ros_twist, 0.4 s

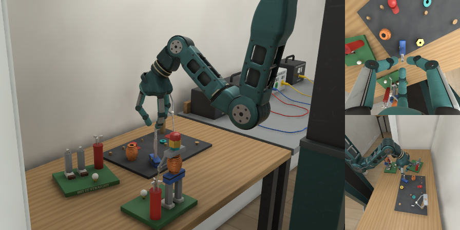R 412 52 152, 0 0 -100, -86 -51 0, 23, tips 0 -20 152, 17 10 152, -17 10 153. Camera -384 936 606, 60 -72 -34, -77 -64 2

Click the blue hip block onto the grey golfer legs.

twist: {linear: {x: -0.001, y: -0.002, z: -0.023}, angular: {x: 0.00, y: 0.00, z: -0.02}}
gripper: {position: 0.023}
thumb: {thumb_x: 0.000, thumb_y: 0.000, thumb_z: 0.000}
index: {index_x: 0.000, index_y: 0.000, index_z: 0.000}
middle: {middle_x: 0.000, middle_y: 0.000, middle_z: 0.000}
